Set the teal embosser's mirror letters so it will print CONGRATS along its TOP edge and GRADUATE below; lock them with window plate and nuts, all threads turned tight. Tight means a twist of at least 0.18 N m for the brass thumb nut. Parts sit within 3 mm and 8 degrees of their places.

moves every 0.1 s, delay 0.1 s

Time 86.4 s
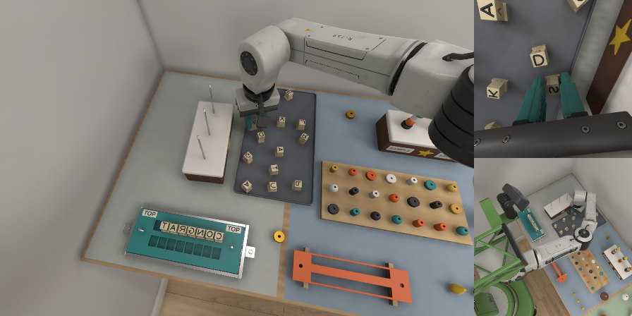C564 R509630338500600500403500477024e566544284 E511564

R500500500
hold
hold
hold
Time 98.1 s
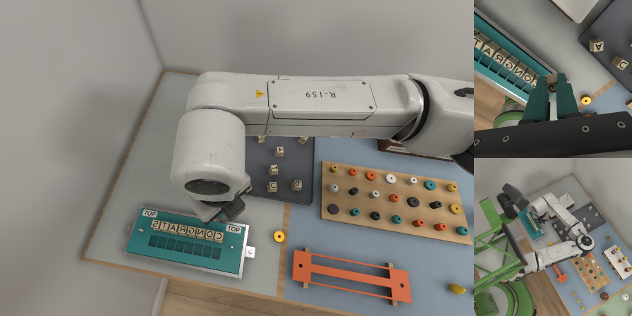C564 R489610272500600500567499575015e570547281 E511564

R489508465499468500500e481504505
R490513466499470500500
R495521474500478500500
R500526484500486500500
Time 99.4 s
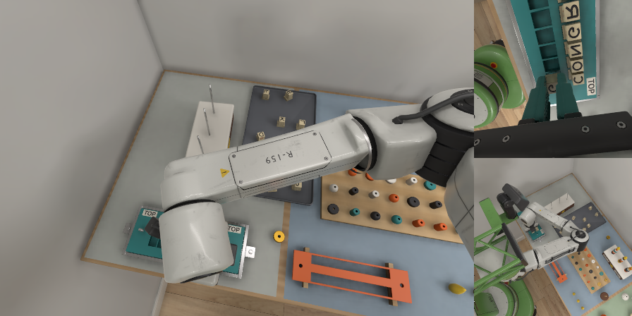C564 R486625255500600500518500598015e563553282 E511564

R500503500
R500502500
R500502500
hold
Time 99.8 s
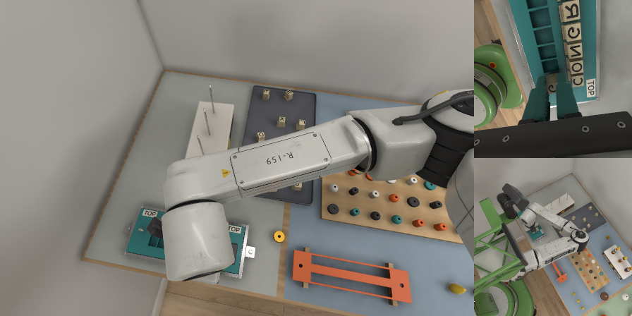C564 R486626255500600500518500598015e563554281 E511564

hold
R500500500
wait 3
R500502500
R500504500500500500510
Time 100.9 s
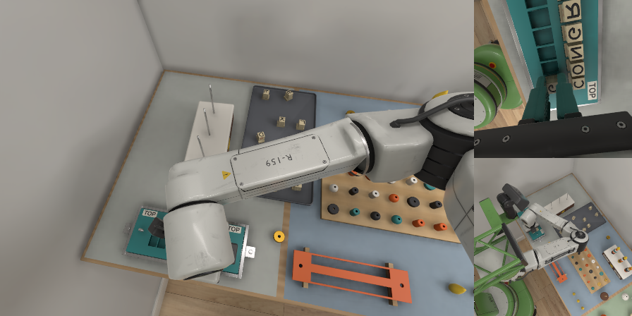C564 R486627255500600500518500598020e563554281 E511564

hold
hold
hold
R500488500
R500476501
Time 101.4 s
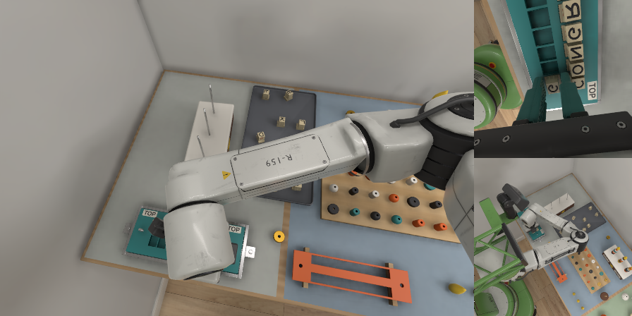C564 R486626255500600500518500598024e563553281 E511564

R501471506500502500500
R505473513500503500500
R517480527500505500500
R530487539500507500500e541486489
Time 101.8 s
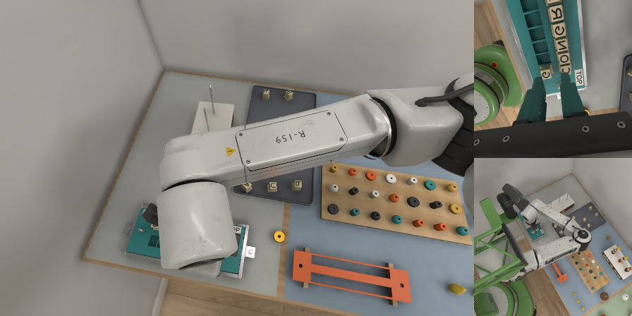C564 R489615261500600500522500598024e568546282 E511564

R539494547500510500500e548489483
R542498550500511500500e544489481
R543499551500511500500e540490480
R543499551500512500500e534491481
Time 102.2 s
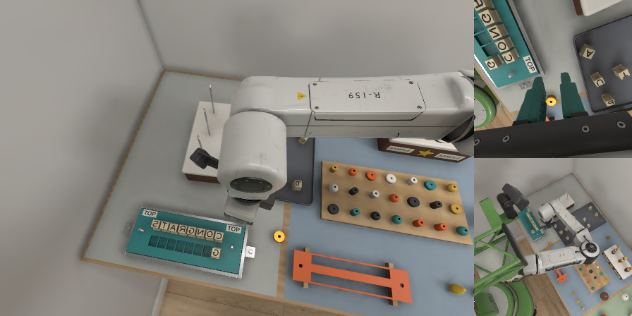C564 R506613282499600500537500593024e588541274 E511564

R543500551500512499500e528494483
R543500551501512499500
R543500551501512500500
R543500550500511500500
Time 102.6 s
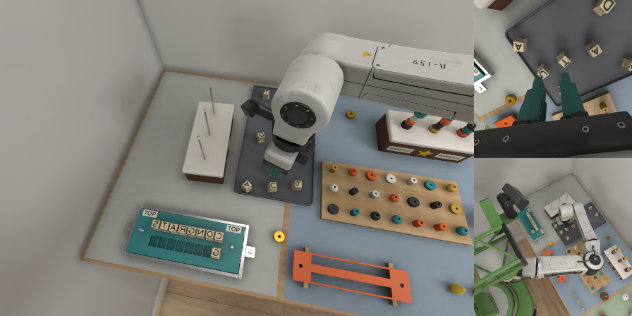C564 R525613304500600500553500585024e597539268 E511564

R542503549500510500500
R539507546501509500500
R531515537501507500500
R522520526500505499500
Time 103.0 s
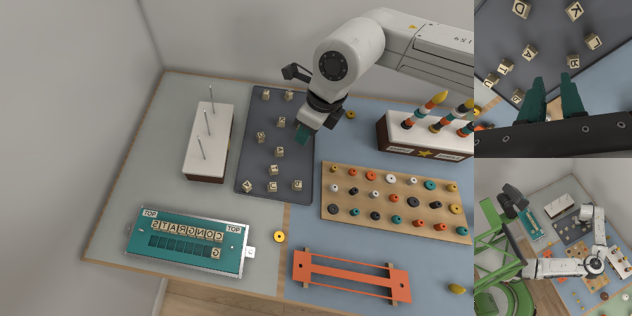C564 R541616323500600500563500577024e599540267 E511564

R512520514
R504516505501501500500
R500510500
hold
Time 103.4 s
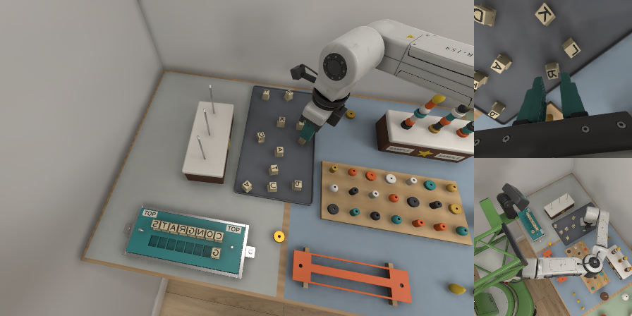C564 R544623327500600500565500576024e597544267 E511564

hold
hold
R499506501500499500500
R499513501500498500500
R499515500
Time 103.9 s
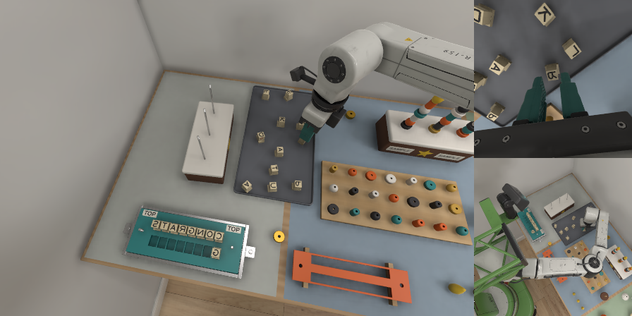C564 R544625327500600500565500576024e596545267 E511564

R500512500
R500507500
hold
hold
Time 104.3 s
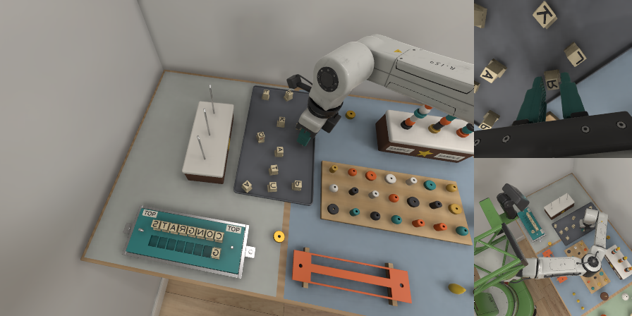C564 R544630327500600500564500577024e596547267 E511564

R500499500500500500484
hold
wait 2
R500500499
hold
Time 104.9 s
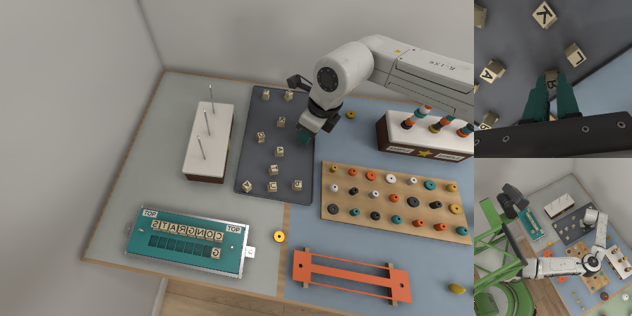C564 R544630327500600500564500577015e596547267 E511564

hold
R500500500
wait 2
R500489500
R499477499500498500500
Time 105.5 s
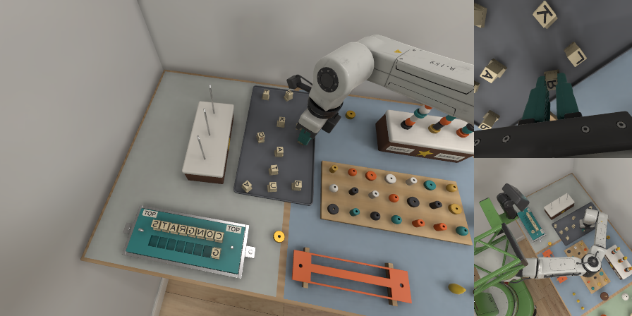C564 R544628327500600500564500577015e596546267 E511564

R496465496500490500500
R492462490500481500500e507480500
R484467483500473500500e505484500
R478478476500469500500
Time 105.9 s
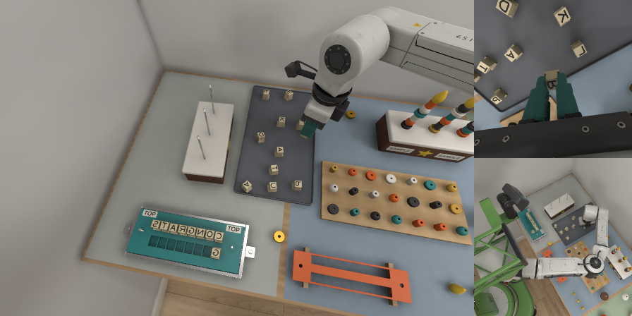C564 R540614323500600501543499590015e599538267 E511564

R476487474499468500500
R478493475499467500500
R478497476500467500500
R479499477500467500500
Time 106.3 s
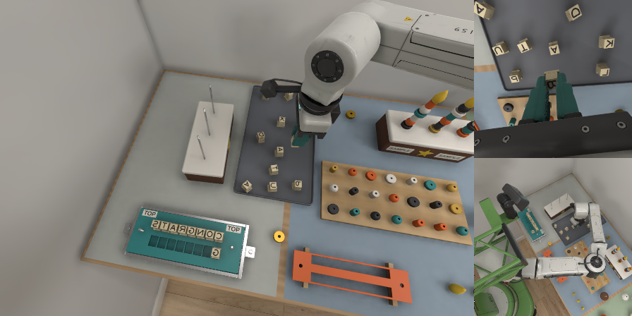C564 R530610312500600501495499600015e598535268 E511564

R480499478500467500500
R481499479499467500500
R481500479499467500500
R481500479500467500500
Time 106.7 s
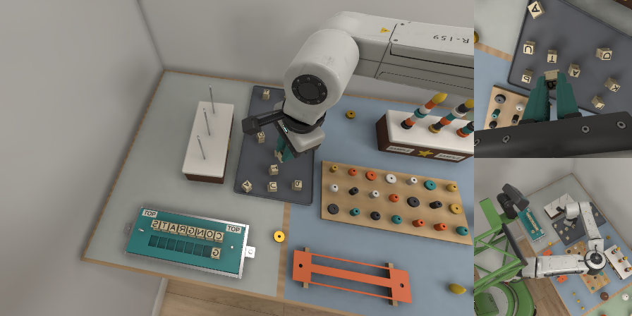C564 R522610303500600500448500586015e596533271 E511564

R482500480500468500500
R482499480500468500500
R482500480500467500500e490499507
R482500480499467500500e490501507
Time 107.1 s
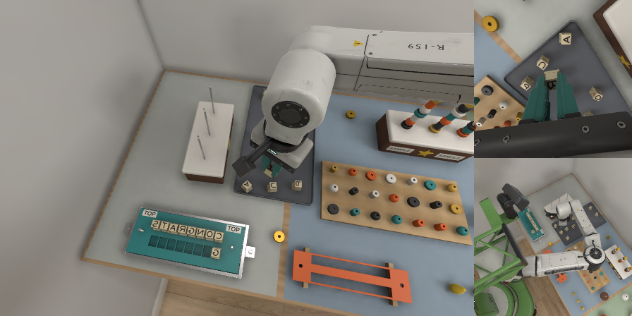C564 R514610295500600501414500551015e592532274 E511564

R482500480499467500500
R482499480500467500500
R482499480500467500500
R482500480500468500500
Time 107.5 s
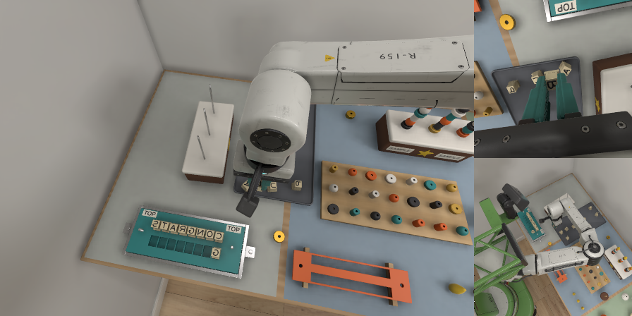C564 R507610286500600500400500504015e586531277 E511564

R481500480500468500500
R481500479500467500500
R481499479500467500500
R480499478500467500500
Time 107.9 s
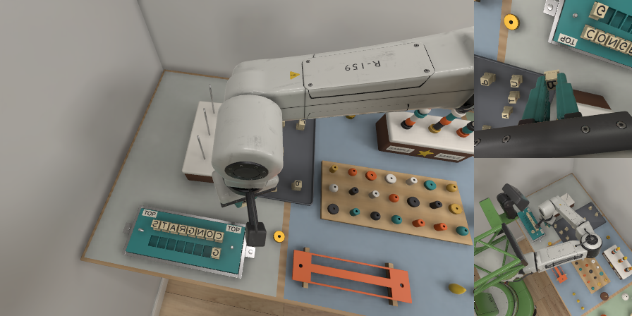C564 R499610277500600500410500457015e578529282 E511564

R479500477499467500500e477500510
R479501476499467500500e475503509
R478501475500468500500
R476503473500468500500
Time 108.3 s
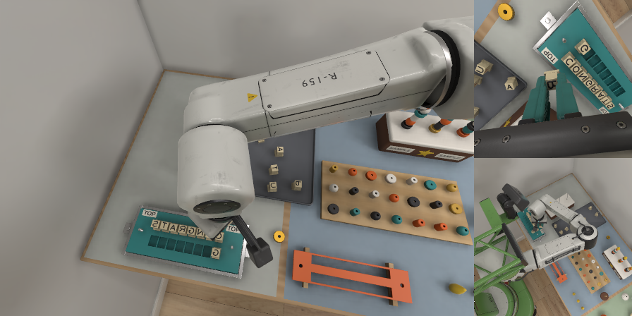C564 R489610267500600500441500420015e566529286 E511564

R475509472500469500500
R477514473500471500500
R485521481500479500500
R494526490500488500500
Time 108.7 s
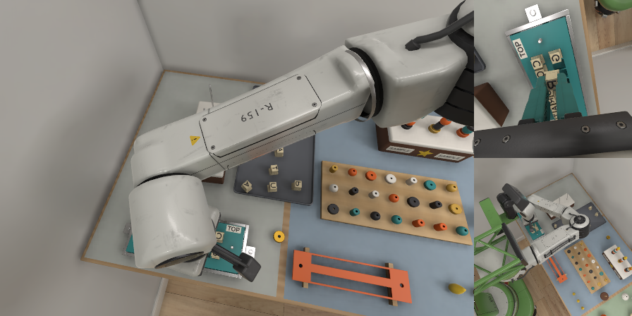C564 R480616257501600500477500403015e552532289 E511564

R499523497500495501500
R500516499
R501508500500500500500
hold
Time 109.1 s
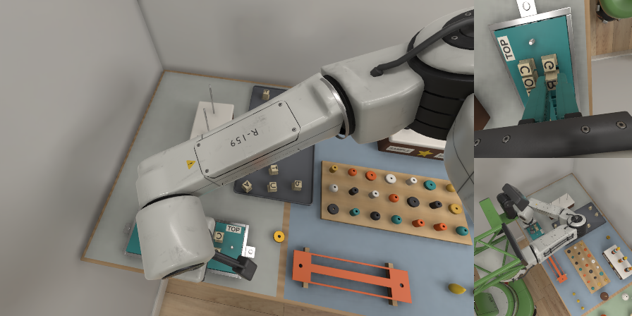C564 R480624256500600500482500402015e550537288 E511564

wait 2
R499501500
R499503500500499500500
R500504500
R500503500
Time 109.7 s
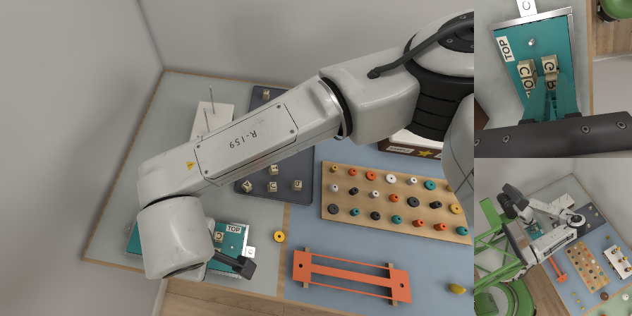C564 R480625256500600500483500401015e550537288 E511564

R500503500
R500503500e502506499
hold
hold
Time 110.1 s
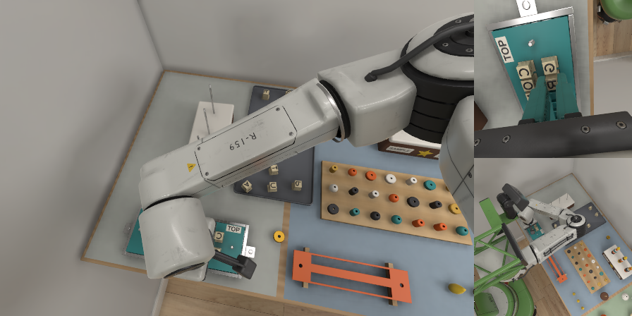C564 R480626256500600500483500401015e550538288 E511564

hold
R500502500
R500503500500500500510
R500502500500500500509
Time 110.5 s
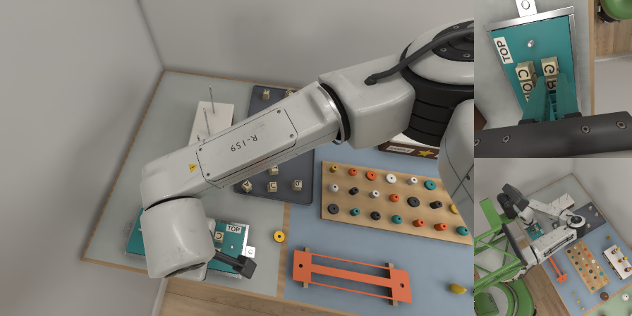C564 R480627256500600500483500401015e550539288 E511564

hold
hold
hold
hold
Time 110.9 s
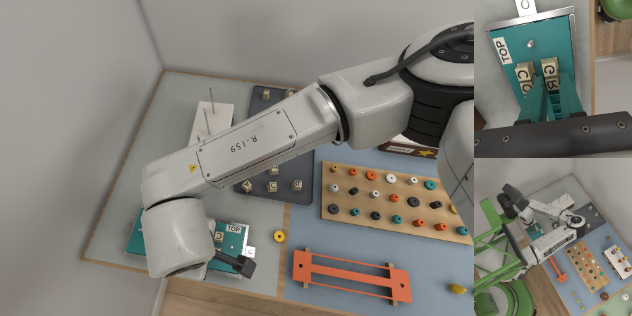C564 R480627256500600500483500401024e550539288 E511564

R500500499
hold
hold
hold
R500489500500503500500
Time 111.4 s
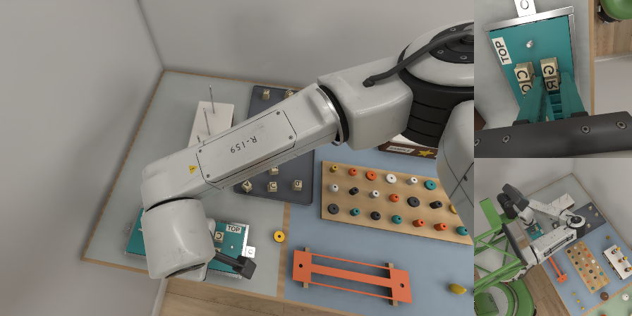C564 R480627256500600500483500401024e550539288 E511564

R501478502500507500500
R505474508500517500500
R510476513500527500500
R513482517500533500500
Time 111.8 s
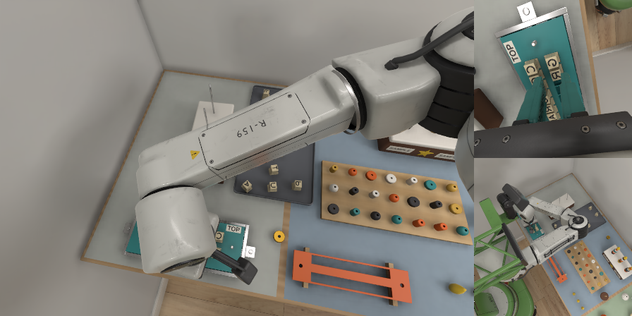C564 R482617259500600500460500408024e555534288 E511564

R514488519500534500500
R514493519500534500500e525502494
R513495518500534500500e522506493
R513497517500533500500
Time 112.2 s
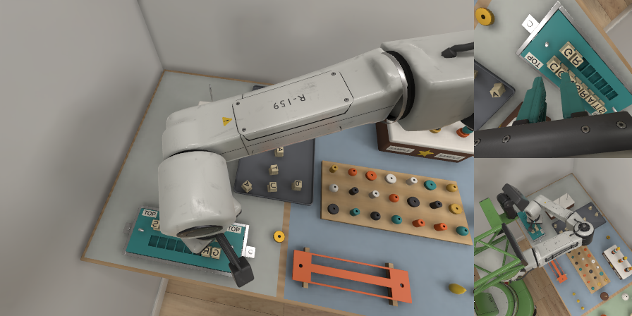C564 R488614267500600500420500439024e566534285 E511564

R513499517500533500500
R512499516500533500500
R511499516500533500500
R511500516500534500500
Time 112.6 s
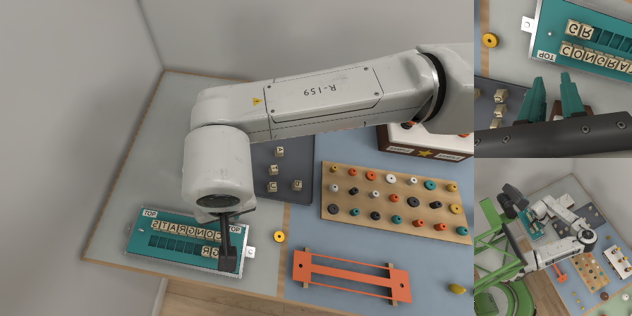C564 R493613274500600500401500484024e573536283 E511564

R511500515500534500500e514507493
R511500514501533500500e513507493
R511499514501533500500e512507493
R511499515500533500500e511507493
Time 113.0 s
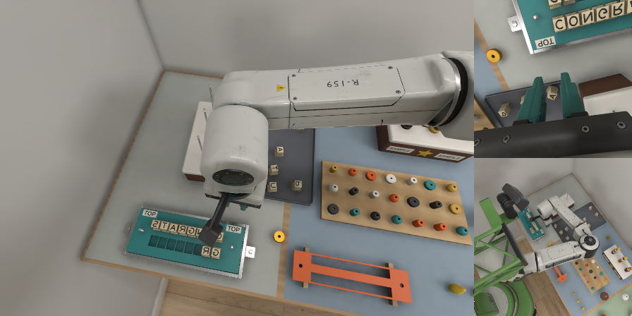C564 R498613280500600500406500534024e579539280 E511564

R510500514500534500500
R510500514500534500500
R510500514500533500500
R511500514500533500500
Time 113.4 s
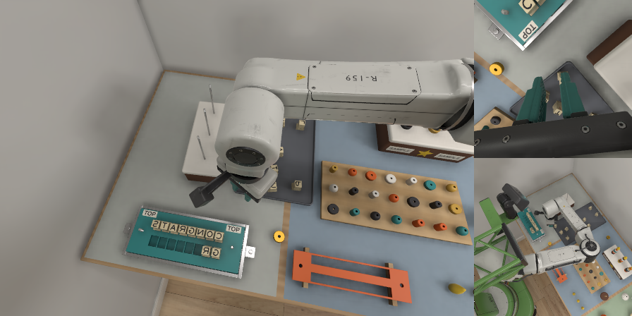C564 R502613287500600500434500575024e583541277 E511564

R511500514500533500500
R510499514500534500500e507507494
R510499514500534500500e506508494
R511500514500533500500e506508494
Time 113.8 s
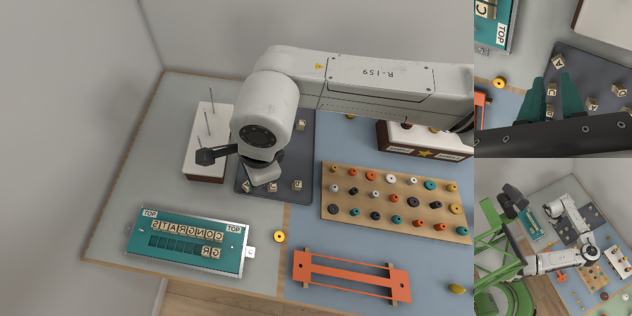C564 R507613293500600500478500598024e587544274 E511564

R511500515500533500500e506507494
R511500515501533500500e505505495
R511499515501534499500e506505495
R511500515500534500500
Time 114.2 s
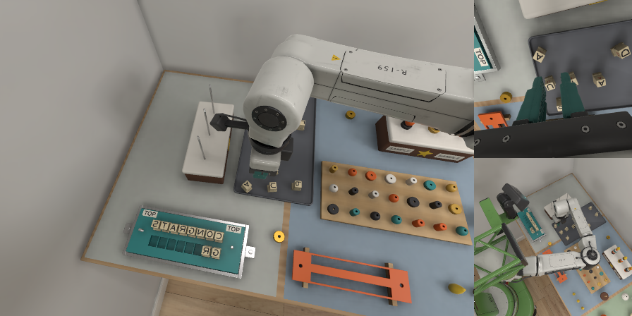C564 R512613299500600500527500596024e589547272 E511564

R512500515500533500500
R512500516500533500500
R512501517500533500500
R513502517500533500500
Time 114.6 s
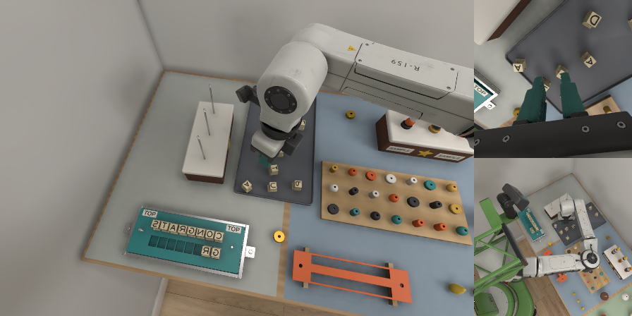C564 R517614306500600500570500571024e591549270 E511564

R513503518500534500500
R514506519500534499500e500510496
R514509519501533499500
R513513518501531500500
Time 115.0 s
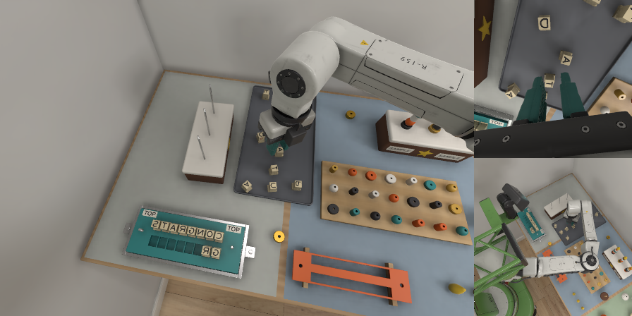C564 R523616314500600500596500529024e591553268 E511564

R511517515501528500500
R507517509500520500500
R503514503500511500500
hold
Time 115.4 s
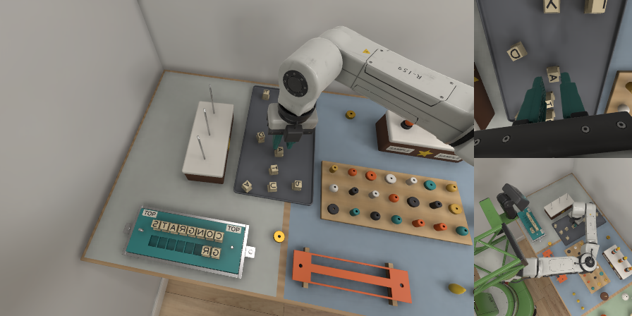C564 R526623318500600500600500499024e590557267 E511564

R500502500500501500500
hold
hold
R499507499
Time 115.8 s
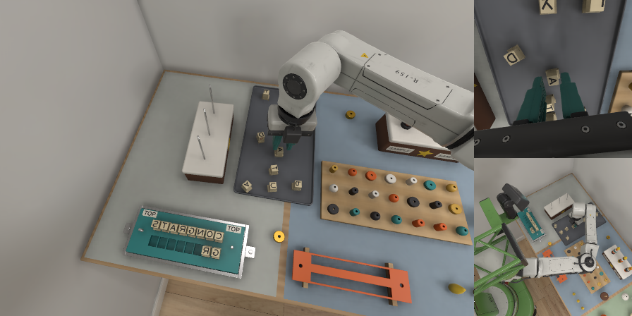C564 R526624318500600500600500498024e590557267 E511564

R499514499501501500500
R499515500
R500511500
R500506500
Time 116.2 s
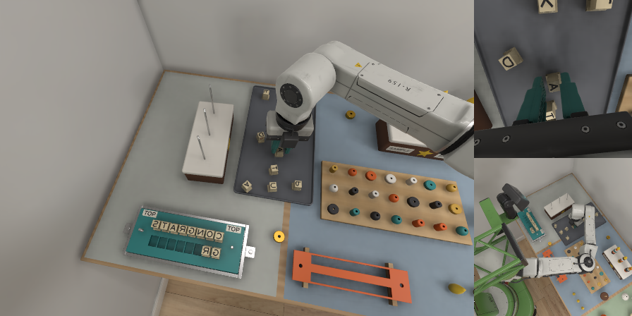C564 R526629318500600500600500497024e589560266 E511564

hold
hold
R500500500500500500484
hold
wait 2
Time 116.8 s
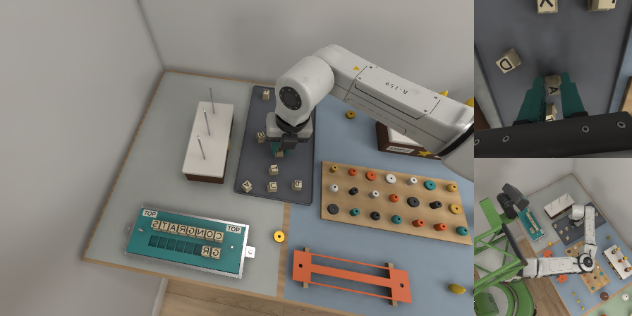C564 R526630318500600500600500497018e589560266 E511564

hold
hold
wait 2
R500488499
R499475499
